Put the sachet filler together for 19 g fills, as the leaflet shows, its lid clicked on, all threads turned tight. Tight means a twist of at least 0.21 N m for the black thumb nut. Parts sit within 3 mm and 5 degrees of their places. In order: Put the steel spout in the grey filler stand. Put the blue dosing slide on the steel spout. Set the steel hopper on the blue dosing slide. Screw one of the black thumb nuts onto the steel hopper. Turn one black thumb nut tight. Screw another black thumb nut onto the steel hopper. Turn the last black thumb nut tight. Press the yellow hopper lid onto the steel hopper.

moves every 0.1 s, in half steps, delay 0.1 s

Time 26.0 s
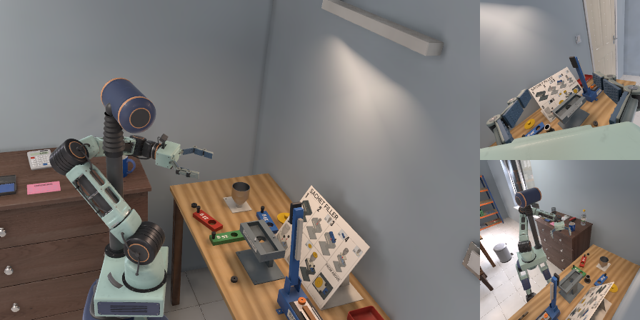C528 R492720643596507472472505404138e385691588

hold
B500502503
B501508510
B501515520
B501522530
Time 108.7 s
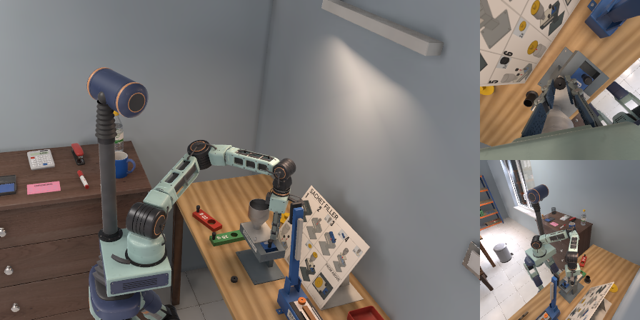C528 R562781630501600499473499404025e484725671

R499502498500472500510
R497504497500442500508
R497504497498416501500e494482496
R499500498498398501500
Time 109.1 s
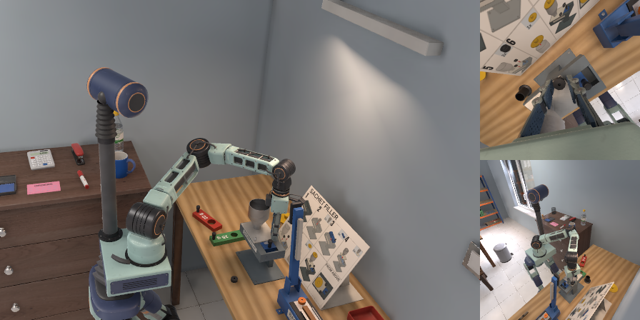C528 R561782630501600499502499400034e483723671

R502500499500390500500e494472492
R500498500500388500500
R501500502500390500500e491468489
R501500502500388500500
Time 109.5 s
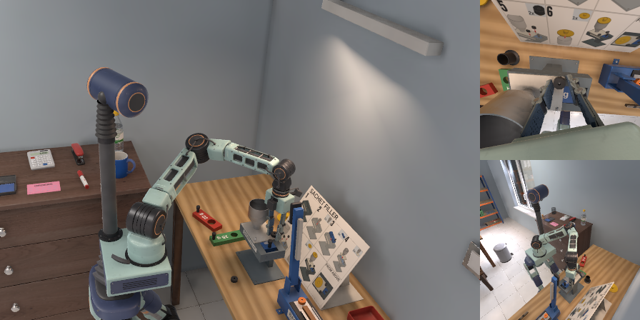C528 R561782630501600499574499433034e482717669

R500500500498388501500e492466486
R500498500498388501500
R500500500500388500500e493466484
R500500500500392500500
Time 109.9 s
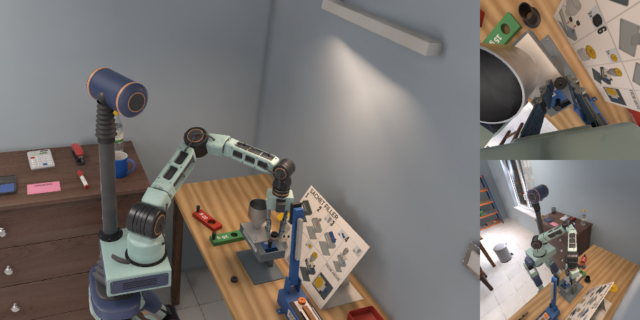C528 R561782630500600499599500511034e480709666

R498500501500388500500e493464479
R500498500500392500500
R500498500498390501500
R500498500498392501500e494464472
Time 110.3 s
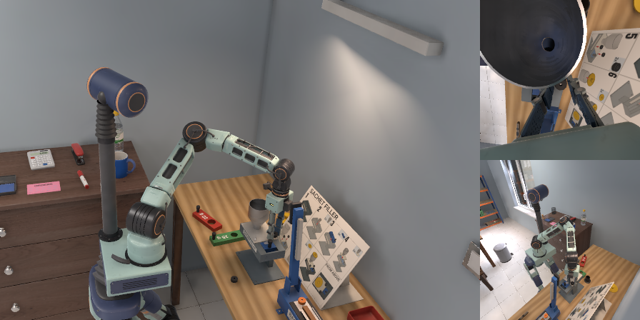C528 R561782630500600499558500581034e479701661

R501500502500390500500
R500500500500390500500e497466469
R500498500500390500500
R500498500498388501500e498468466
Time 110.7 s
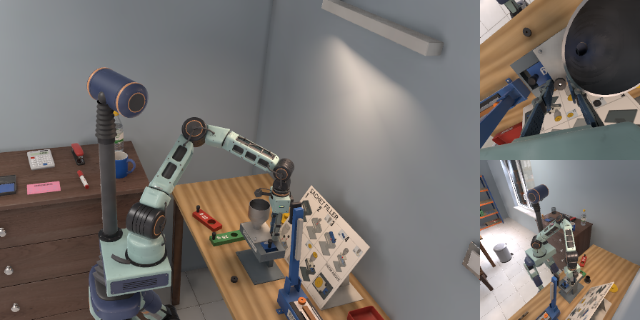C528 R561782629500600499479501598034e478693654

R500498500498390501500
R500500500500392500500e499470465
R500500500500392500500
R500500500500390500500e501474464
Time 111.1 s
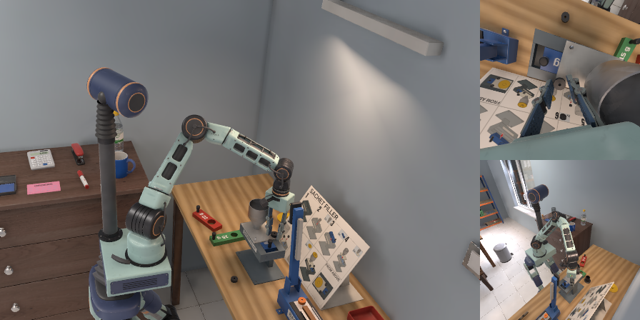C528 R561782629500600499413501550034e478686646

R501498502500390500500
R500498500500402500481
R500500500500462500500
R500500500500534500500e497510517
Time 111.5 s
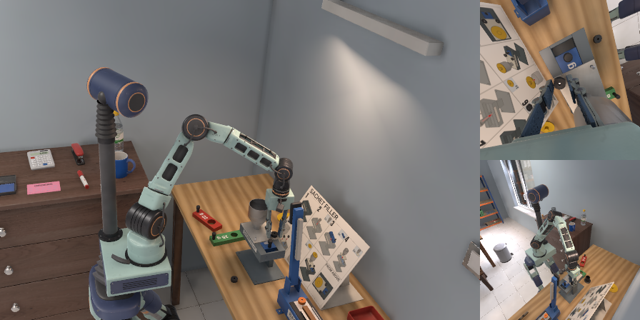C528 R561782629500600499402500479031e479681637

R498502501500580500500
R498502501500602500500e495522537
R498502501500610500500
R497502499500612500500e498530543
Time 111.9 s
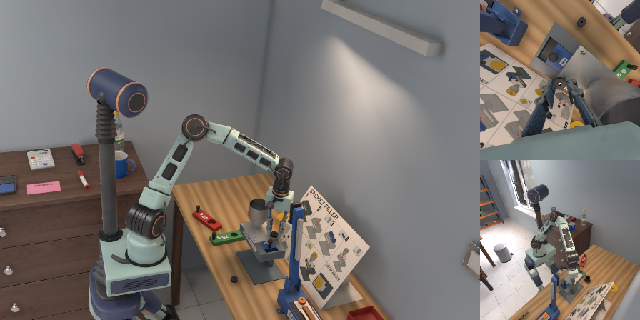C528 R562782630501600499408501539026e478684642

R497502499500612500500
R497502499500610500500e499534540
R497502499500610500500
R497504499500610500500e500538539
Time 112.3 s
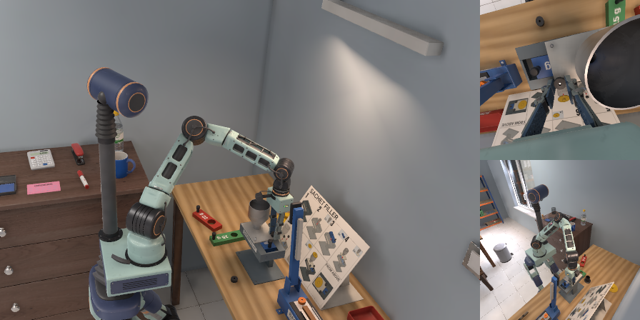C528 R562782630501600499467501594026e478690651

R497504499500612500500
R497504499500608500500e502540534
R497504499502582499500
R497504499502552499500
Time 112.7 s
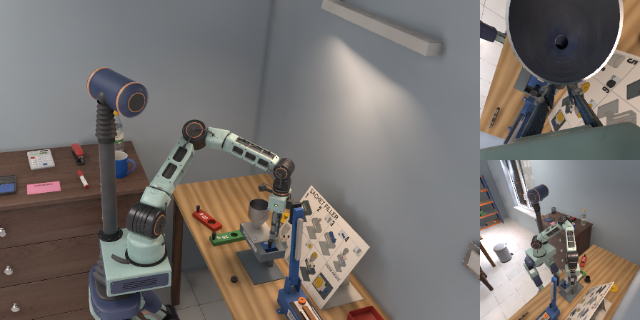C528 R562782630501600499545501590026e478698658

R497504499500538500500e501518513
R497504499500536500500
R497504499500538500500
R497504499500542500500
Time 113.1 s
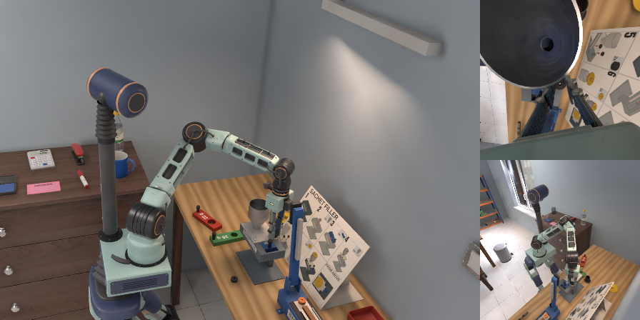C528 R562782630501600499569500572026e479702661

R497504499500568500500e506526517
R497504499502594499500e506538524
R498504496502610499500
R498504496502606499500e507538521
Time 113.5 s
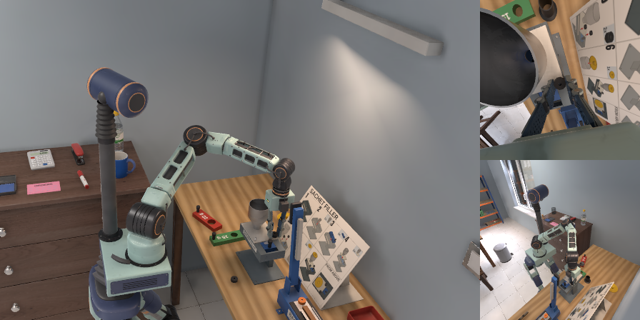C528 R562782630501600499597500523026e479707664

R498504496500580500500
R497504497500554500500
R497504497500540500500
R498504496500538500500
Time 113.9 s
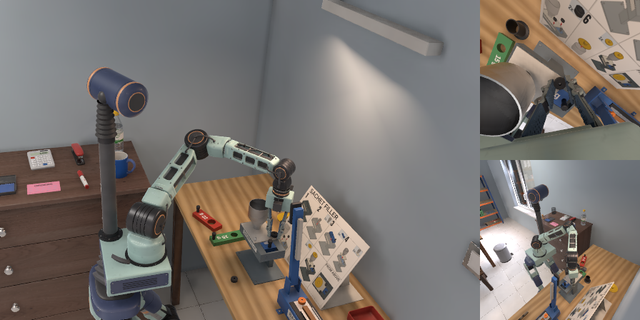C528 R562782630501600499595499469026e481712667

R498504496500538500500e501518508
R498504496500542500500
R498504496500568500500
R498504496500596500500e506534513
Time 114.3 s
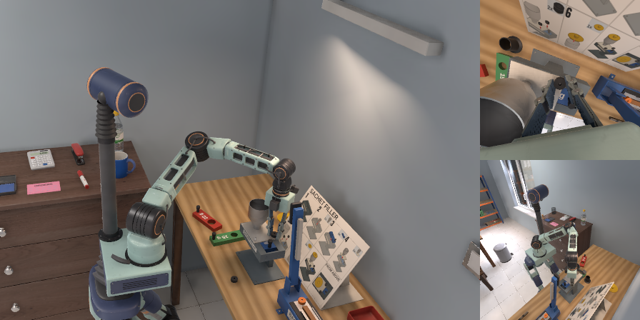C528 R562782630501600499581499441026e481715668

R498504496500610500500
R498504496500612500500e508536512
R498504496500610500500
R498506496500604500510e508532507
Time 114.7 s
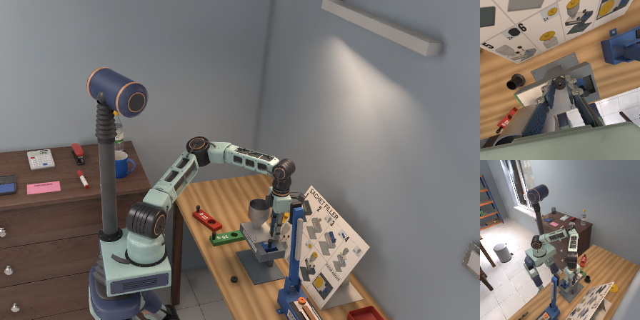C528 R561782630501600499512499401026e483722670

R498504496500560500508
R499502498500510500500
R500502500500452500500
R500500500498410501500e496480495
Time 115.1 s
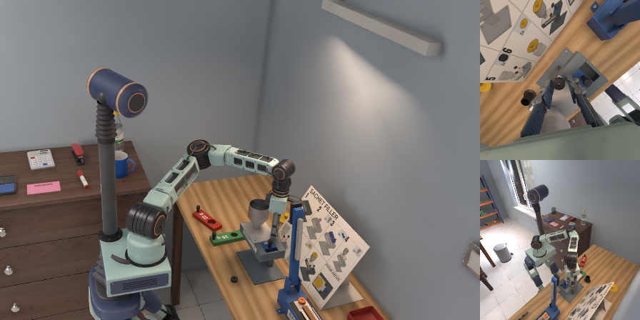C528 R561782630501600499483499401034e484725671

R500500500498394501500
R501502502498390501500e494472492
R500500500500388500500
R500500500500388500500e493470490
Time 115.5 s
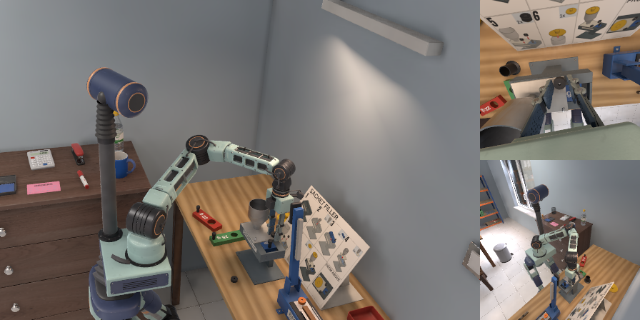C528 R561782630501600499558499419034e482720670

R499500498500388500500
R500500500498390501500e492468486
R500500500498390501500
R501500502500388500500e493464484
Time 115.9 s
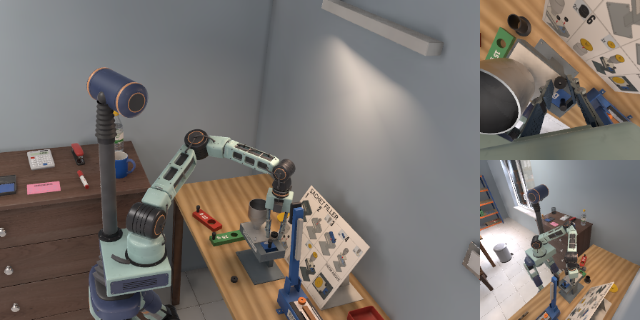C528 R561782630500600499599500489034e481712667

R500500500500388500500
R500500500500390500500e493464479
R500500500500390500500
R500500500498390501500e493464475
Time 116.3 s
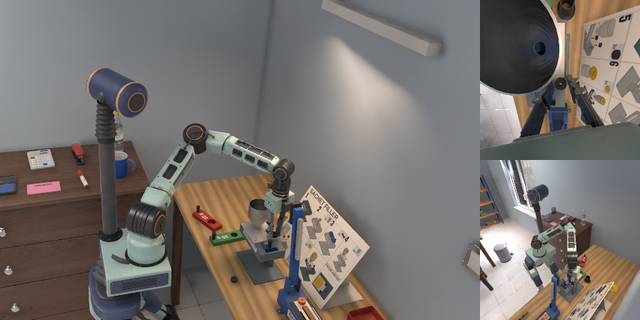C528 R561782630500600499574500568034e479704663

R500500500498390501500
R501500502500392500500e496464471
R500500500500388500500
R498500501500388500500e498466468
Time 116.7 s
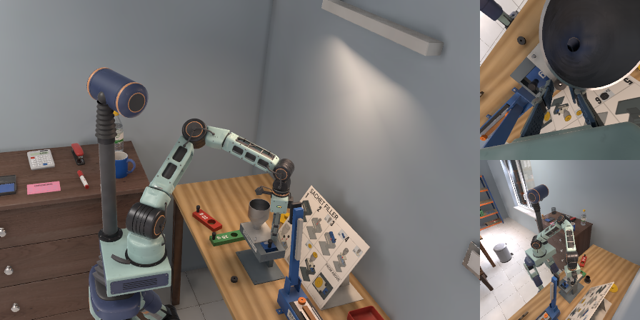C528 R561782630501600499500501600034e478696656

R498498501500390500500
R500498500498390501500
R500498500498388501500e501470464
R500500500500390500500
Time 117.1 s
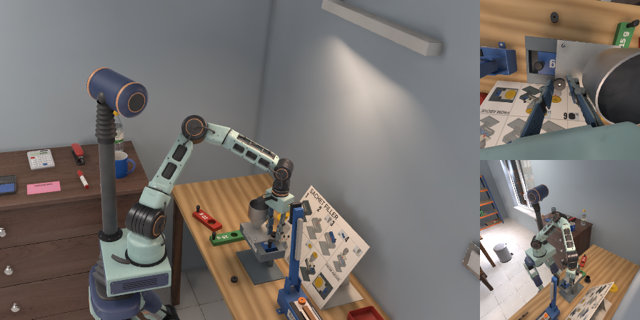C528 R561782629500600499426501567034e478688648

R501500502500390500500e501474464
R502498499500398500500
R501498502500436500500
R500500500500476500500
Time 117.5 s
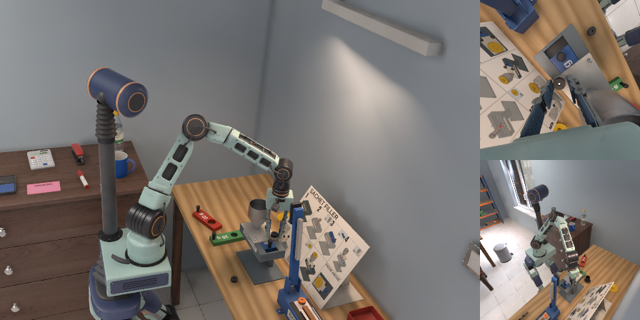C528 R561782630500600499400500496034e479682640

hold
hold
R500500500500506500481
R500500500500516500500
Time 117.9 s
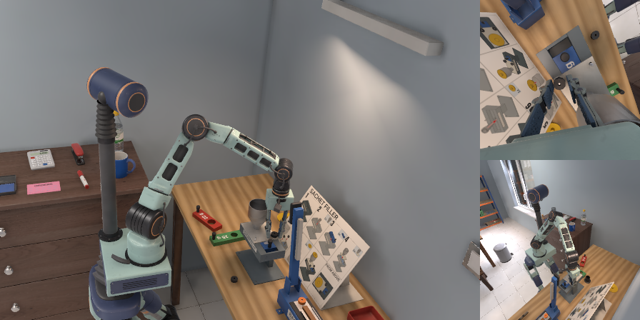C528 R561782630500600499400500492034e479682639

R500500500500552500500e495514522
R497500499500590500500
R497500499500608500500e496526539
R497500499502612499500
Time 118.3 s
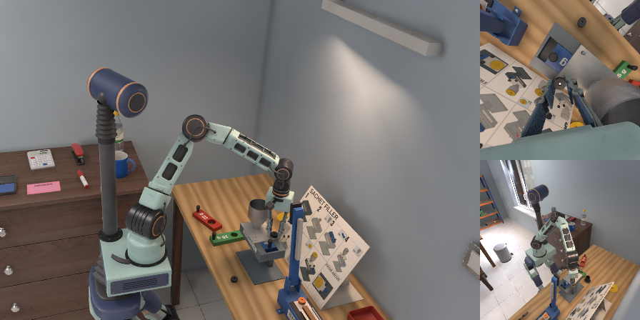C528 R562782630500600499408501539026e478684643

R497502499500612500500e497532541
R497502499500612500500
R497502499500610500500e501538541
R497502499500610500500
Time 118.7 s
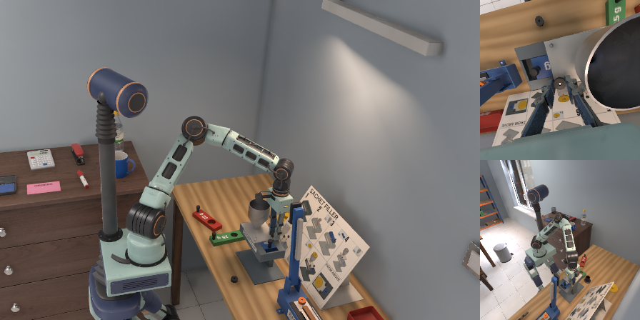C528 R562782630501600499468501595026e478691651

R497502499500612500500e503540536
R497502499500612500500
R497502499502612499500e505542531
R497502499502610499500
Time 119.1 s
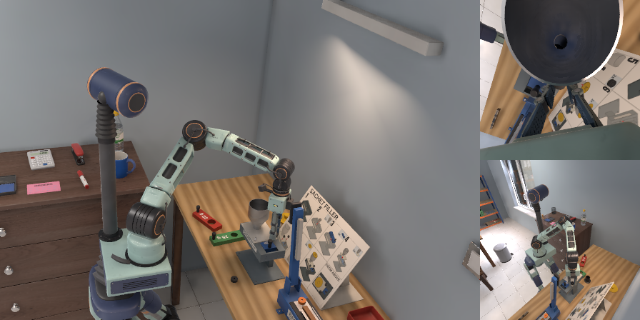C528 R562782630501600499548501588026e478699659

R497502499502612499500e506540528
R497504499500614500500
R497504499500614500500e507540521
R497504499500610500500
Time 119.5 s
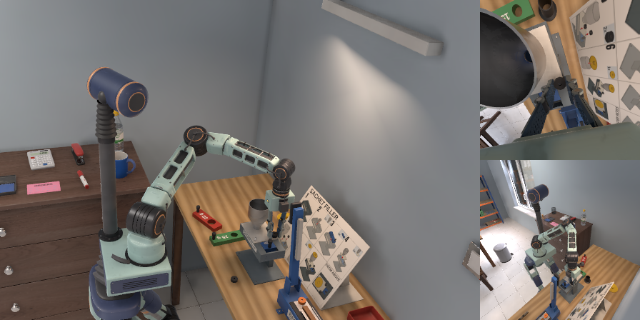C528 R562782630501600499597500522026e480707665

R497504497500610500500e506540519
R498504496502612499500
R498504496500612500500e507538516
R498504496500612500500
